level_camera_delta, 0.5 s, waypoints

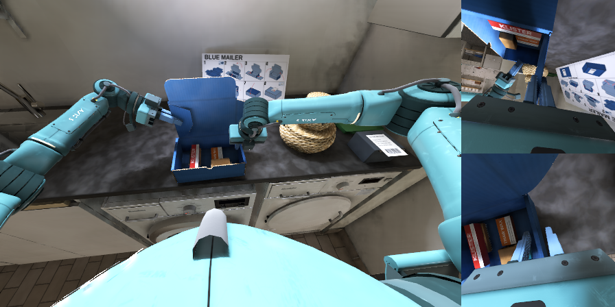R 44 396 407, -8 91 40, 99 5 9, 31. L -183 320 457, 84 53 10, -12 -1 99, 6. Base. Head -5 47. Camera 479, 0 73 68, 100 0 0

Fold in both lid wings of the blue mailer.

R537471494475531515500 L500500501500500500498 B500500500
